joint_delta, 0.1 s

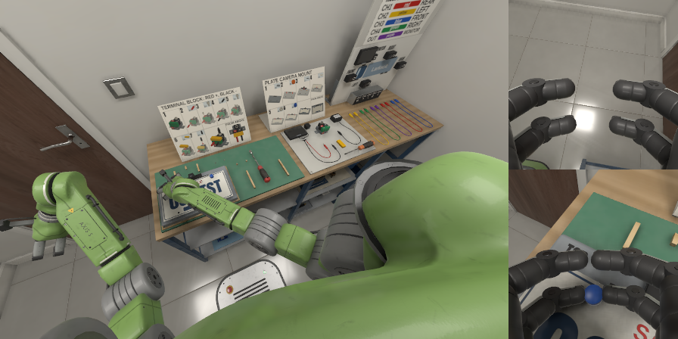R joints -38 -5 64 29 1 -45 114, 603 178 76, 66 38 -64, 50 -86 1, 2, tips 18 -11 128, 18 7 127, -18 14 130, -18 -14 130. L joints 18 -9 58 74 4 -135 -160, 435 500 216, -10 70 -71, 99 15 0, 30, tips 18 23 130, 18 -23 131, -18 -23 130, -18 23 130. Torso joints 784. Base. Camera 99 -27 760, 52 -22 -82, -39 -92 0

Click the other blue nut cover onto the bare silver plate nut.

R500503495499498505499499t500501499i500499499m500492496r500509495 L500500500500500500500501t500500500i500500499m500500500r500500500
